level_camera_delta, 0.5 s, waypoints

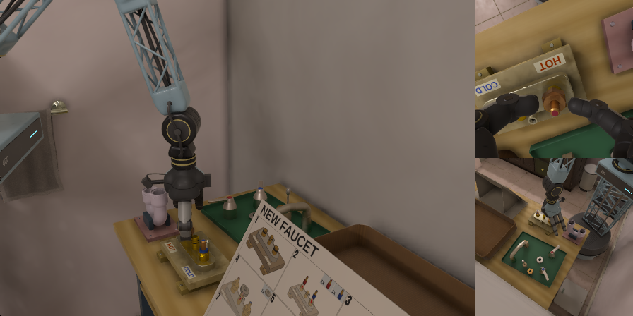R -133 572 971, -1 100 0, -7 0 100, 36, tips 0 -31 158, 30 122 159, 0 29 160, -30 117 164. Camera 1453, 0 36 93, 100 1 0

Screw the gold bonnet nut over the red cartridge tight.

R500500501500501500490t500505500i500503498m500495500r500508493
